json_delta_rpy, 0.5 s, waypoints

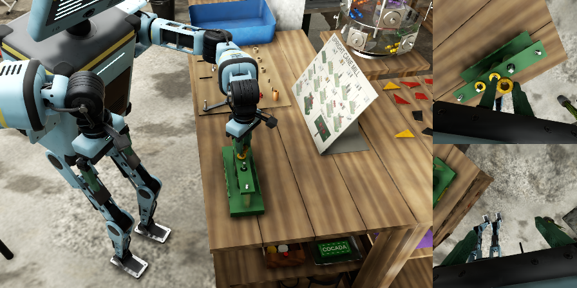R 408 -303 389, 0 0 -100, 0 -100 0, 110. L 580 50 208, 0 1 -100, -22 -98 0, 28. Base. Camera 901 -670 1012, -35 61 -71, 88 47 -4

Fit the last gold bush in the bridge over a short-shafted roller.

{"right": {"position": {"x": -0.3, "y": 0.5, "z": 0.2}, "rotation": {"roll": 0.1, "pitch": 0.0, "yaw": 0.0}}, "left": {"position": {"x": 9.1, "y": -14.9, "z": -17.1}, "rotation": {"roll": 0.0, "pitch": -0.4, "yaw": 0.0}, "grip": 0.00}, "base": {"forward": 0.1, "left": 0.0, "turn_left": 0.0}}
